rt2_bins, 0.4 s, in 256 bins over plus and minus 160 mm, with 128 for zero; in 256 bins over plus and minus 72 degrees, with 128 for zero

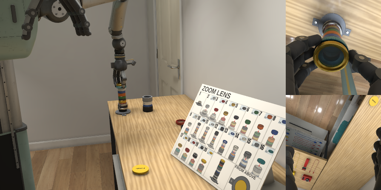R 515 46 1348, 0 0 -100, 0 100 0, 126, tips 0 -75 145, 23 74 147, 0 74 147, -23 74 147. L -126 679 1017, 0 0 -100, 96 -29 0, 49, tips 0 31 144, 23 -27 146, 0 -36 146, -23 -29 146. Base. Camera 1231 -270 1363, -75 61 -24, 64 77 -5

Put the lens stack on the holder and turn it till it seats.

0 128 128 128 128 128 128 0 128 128 128 128 128 128 128 128 128 128 128 128 128 129 125 128 128 128 186 128 128 128 128 128 128 128 128 128 128 128 128 128 128 128
